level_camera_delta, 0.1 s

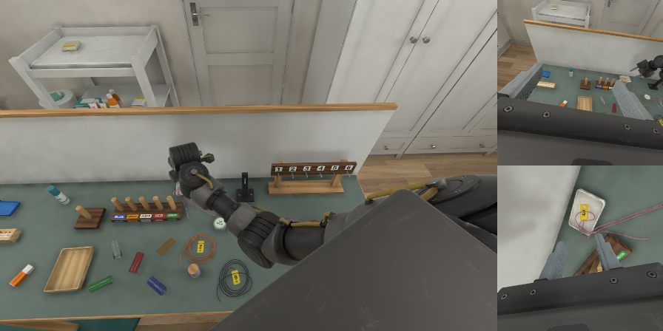R -234 658 492, -28 91 32, 60 42 -68, 45. L -608 245 8, -11 36 93, 99 13 7, 110. Base. Head -33 50. Camera 778, 0 77 64, 100 0 0

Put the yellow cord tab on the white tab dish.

R501497500500500500500 L500500500 B500500500
